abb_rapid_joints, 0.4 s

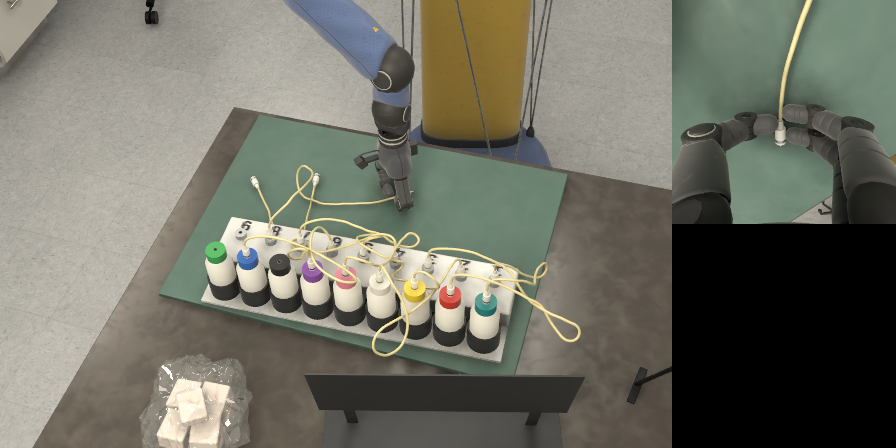R joints 102 29 -126 99 -59 6 -44, 776 -170 14, 0 1 -100, -93 -37 0, 6, tips 0 -18 158, 15 7 160, -15 13 160. Torso joints 786. Base. Camera 2120 -38 1548, -63 -13 -77, -10 99 -8
MoveAbsJ [102.3,29.2,-125.8,98.9,-58.6,6.2,-43.5], vmax, fine, tool0;
g_MoveTo 5.8;
Set_thumb [0.0,-18.2,158.5];
Set_index [15.2,7.0,160.0];
Set_middle [-15.2,13.2,160.0];
Set_torso [786.5];
Set_base [0.0,0.0,0.0];

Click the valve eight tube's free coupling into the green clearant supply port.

MoveAbsJ [103.6,29.7,-125.2,99.8,-59.6,6.9,-43.3], vmax, fine, tool0;
g_MoveTo 0.0;
Set_thumb [0.0,-8.3,153.8];
Set_index [15.2,0.3,156.5];
Set_middle [-15.2,6.4,156.2];
Set_base [-0.1,-0.1,0.0];
